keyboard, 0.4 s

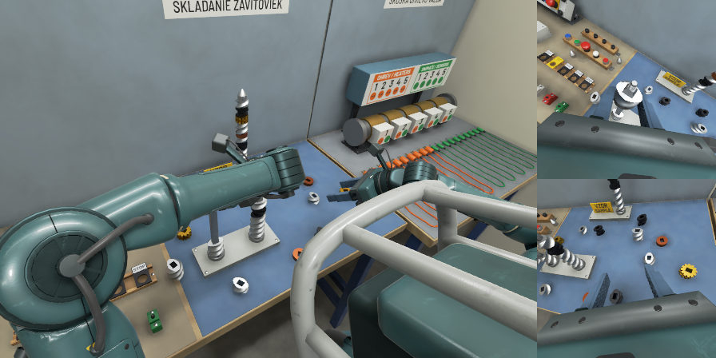R 223 506 566, -60 64 48, 63 0 78, 62. L -89 412 440, -63 65 43, 57 1 83, 39. Base. Camera 651, 5 64 76, 100 -7 0

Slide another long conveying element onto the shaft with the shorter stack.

L> f94 x39
